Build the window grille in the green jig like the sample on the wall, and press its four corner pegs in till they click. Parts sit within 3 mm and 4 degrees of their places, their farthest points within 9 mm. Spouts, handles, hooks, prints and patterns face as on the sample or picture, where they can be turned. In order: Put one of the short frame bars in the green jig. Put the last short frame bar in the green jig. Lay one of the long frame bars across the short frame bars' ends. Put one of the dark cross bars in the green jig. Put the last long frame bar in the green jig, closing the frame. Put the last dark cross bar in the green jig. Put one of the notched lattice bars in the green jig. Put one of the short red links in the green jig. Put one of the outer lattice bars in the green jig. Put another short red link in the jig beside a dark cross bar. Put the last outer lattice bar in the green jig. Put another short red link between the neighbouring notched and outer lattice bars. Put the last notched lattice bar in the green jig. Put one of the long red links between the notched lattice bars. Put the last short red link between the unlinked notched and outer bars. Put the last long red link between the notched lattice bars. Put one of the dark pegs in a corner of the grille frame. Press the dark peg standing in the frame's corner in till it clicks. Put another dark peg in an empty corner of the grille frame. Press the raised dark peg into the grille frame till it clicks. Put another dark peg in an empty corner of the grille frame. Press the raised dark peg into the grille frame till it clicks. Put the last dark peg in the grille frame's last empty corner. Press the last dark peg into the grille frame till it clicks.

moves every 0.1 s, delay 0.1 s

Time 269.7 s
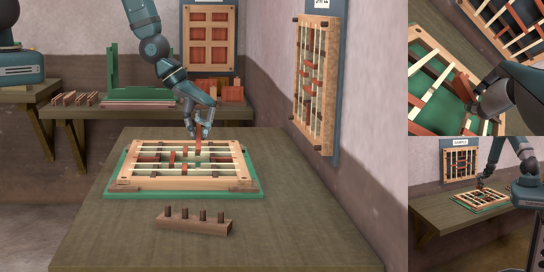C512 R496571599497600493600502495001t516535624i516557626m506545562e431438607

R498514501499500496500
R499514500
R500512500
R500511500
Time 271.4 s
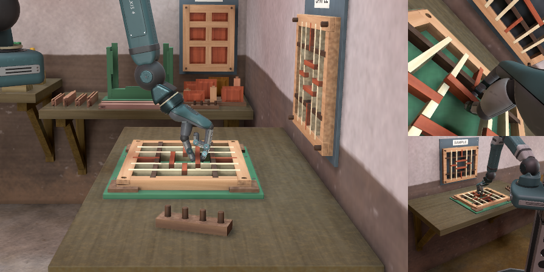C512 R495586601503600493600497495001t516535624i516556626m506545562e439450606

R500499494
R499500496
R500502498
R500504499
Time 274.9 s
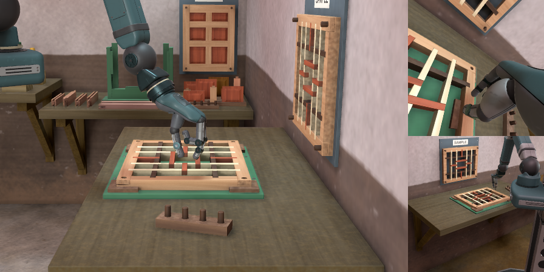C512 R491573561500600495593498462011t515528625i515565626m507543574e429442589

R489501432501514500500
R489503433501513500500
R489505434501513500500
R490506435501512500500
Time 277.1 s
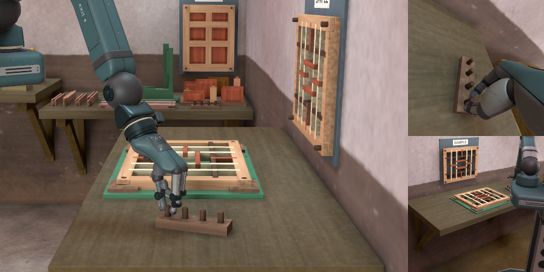C512 R484585510499600499574500432003t515533625i516559626m507543574e424460562

Rt500502499i500497499
R500499500t500505498i501494497m500500499
R500496501t501508497i502492496m500500497
R500493501
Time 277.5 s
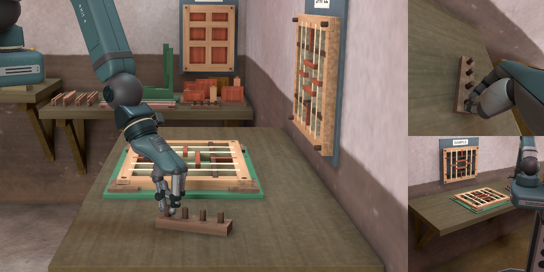C512 R484586510499600499574500432001t515534624i516557625m507544573e424461562

R500490500t501509498m500500497
R500488500m500500497
R500488500m500500497
R501487501500500500500
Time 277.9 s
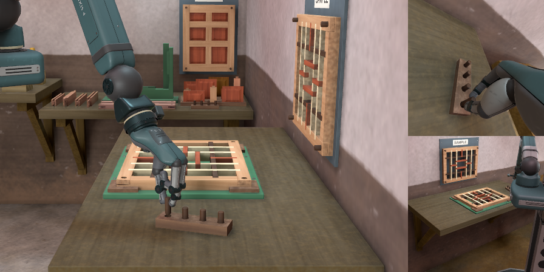C512 R484581510499600499574500432000t515535625i517557625m507544569e423458563

R504484504500499500500m500500497
R508480510500498500500
R516480520500495500500
R525483530500493500500m500500497
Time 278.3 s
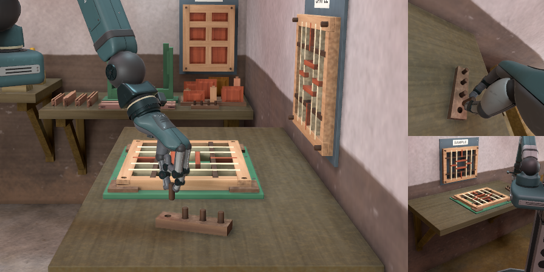C512 R486574513499600498575500434000t515535625i517557625m507544566e422453566

R534489541500490500500
R539493547500489500500
R542497550501488500500m500501499
R542500551501488500500
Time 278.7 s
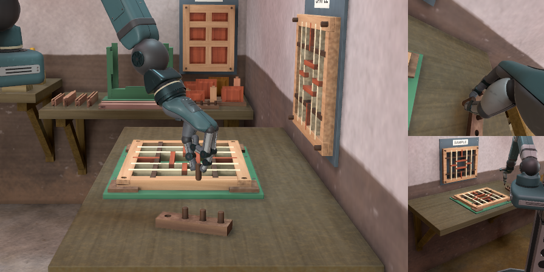C512 R500570530499600498584500445000t515535625i517557625m507544564e427450574

R542503551500489500500
R540505550500489500500
R535507543500491500500
R528510535500493500500
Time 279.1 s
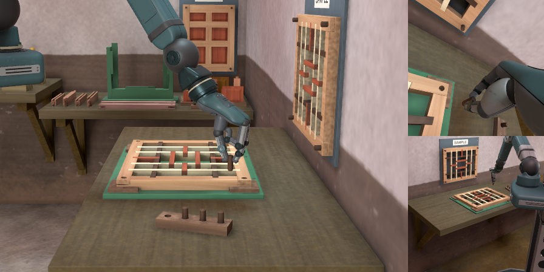C512 R516571550499600498592500460001t515535625i517557625m507545563e434453583

R518509523500496499500
R510507513500498499500
R504504506
hold
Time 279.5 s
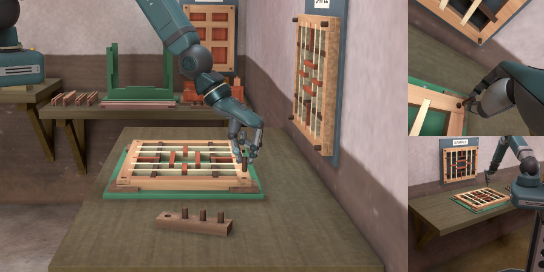C512 R523575558500600498594500465001t515535625i517557625m507545563e439457588

R500500500500500500500
hold
R500500500
R500505500501501501500t502508497i500492498
R500509500502501502500
R500510500
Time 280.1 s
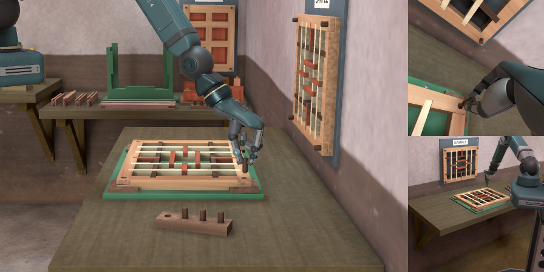C512 R523576558499600499594500465001t515535624i516557625m507545563e440458588

R500509500t501506498i501494498
R499509500t500502500i500498499
R500509499t500499500i500501500
Rt500497500i500503500
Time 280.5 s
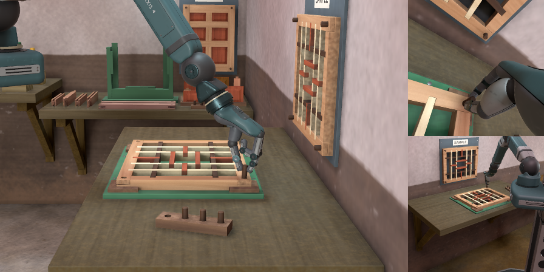C512 R523580558498600500593502464001t516535624i516558626m507545563e441461587

Rt500495500i500505500
R499498501t499494500i499507499m500500502
R499497501t499496500i499505500m500499507
R500493500t499499500i499502500m500499505
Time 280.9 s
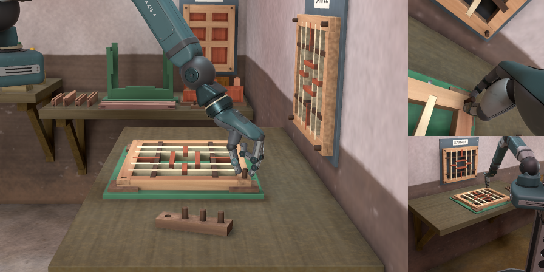C512 R523581558498600500593502464008t516530624i516563625m507545563e441462587

R500489500m500498505
R497490501500501497500i500499500m499499504
R495494502499502494500
R492497503499503491500
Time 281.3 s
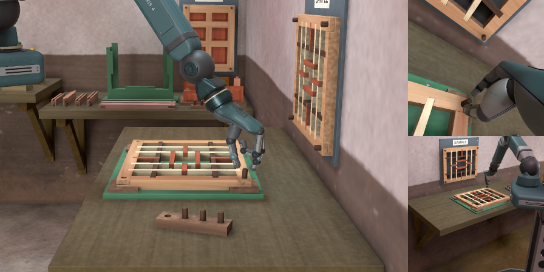C512 R522577559499600500593501464010t515529624i515565626m507542570e440459588

R491498504499504489500m500500502
R490499504499504489500m500501502
R492500503499503491500
R496500502
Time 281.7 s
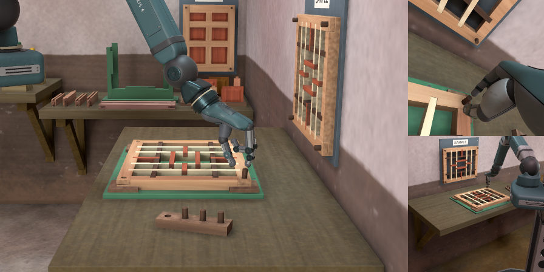C512 R519577560513599498590487459010t515529624i515565626m506542573e438456588

hold
Rm500500501
hold
R500501500
R498503499
